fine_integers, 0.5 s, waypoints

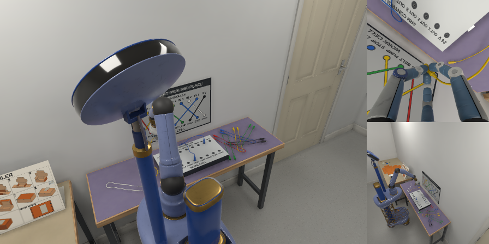R 535 -180 209, 34 -14 -93, 6 99 -13, 7, tips 0 -9 145, 12 4 146, -12 5 145. Base. Camera -584 340 1157, 69 -45 -57, -58 -81 -6
53500,-18030,20934,512,27845,-1899,691,0,-880,14484,1198,404,14564,-1186,516,14532,0,0,0

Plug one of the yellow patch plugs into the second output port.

49899,-23891,18745,7067,26699,3593,0,0,-837,14516,430,271,14254,-325,360,14155,12,26,-1
